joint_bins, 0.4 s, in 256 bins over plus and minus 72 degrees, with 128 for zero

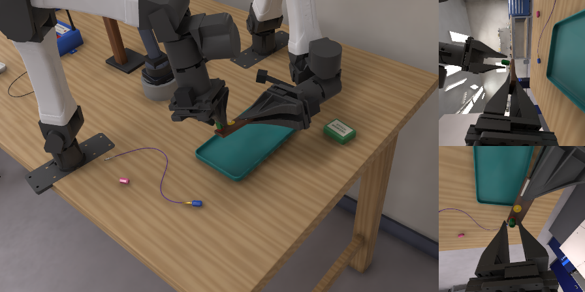R joints 38 6 96 68 99 97, 325 -70 935, 24 0 -97, 84 50 20, 23. L joints 24 29 130 -66 20 74, 340 -14 912, -7 -100 -2, 24 0 -97, 7. Camera 902 -471 1533, -60 41 -69, 64 76 -10

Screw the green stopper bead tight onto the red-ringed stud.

131 142 109 133 129 41 78 128 128 128 128 128 128 0
